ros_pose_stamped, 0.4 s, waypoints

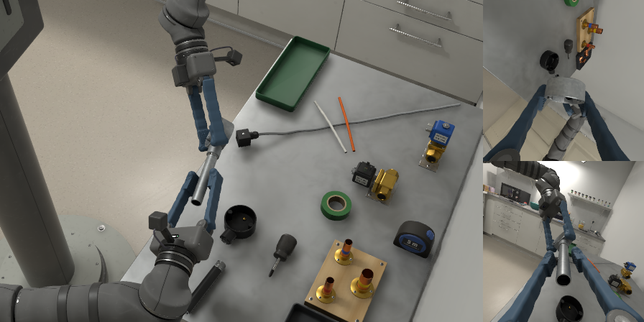R 556 -86 158, -9 100 0, 87 8 49, 31. L 536 9 157, 49 -67 -56, 46 -34 82, 60. Camera 814 -728 1118, -17 58 -79, 94 33 4
right_pose: {position: {x: 0.5562, y: -0.0859, z: 0.1576}, orientation: {x: -0.328, y: -0.627, z: -0.594, w: 0.383}}
right_gripper: {position: 0.0315}
left_pose: {position: {x: 0.5365, y: 0.0087, z: 0.1572}, orientation: {x: 0.812, y: 0.345, z: 0.107, w: 0.458}}
left_gripper: {position: 0.0596}

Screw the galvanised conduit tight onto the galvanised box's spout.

right_pose: {position: {x: 0.5567, y: -0.0863, z: 0.1577}, orientation: {x: -0.313, y: -0.632, z: -0.604, w: 0.372}}
right_gripper: {position: 0.0005}
left_pose: {position: {x: 0.5365, y: 0.0090, z: 0.1578}, orientation: {x: 0.812, y: 0.345, z: 0.107, w: 0.459}}
left_gripper: {position: 0.0497}
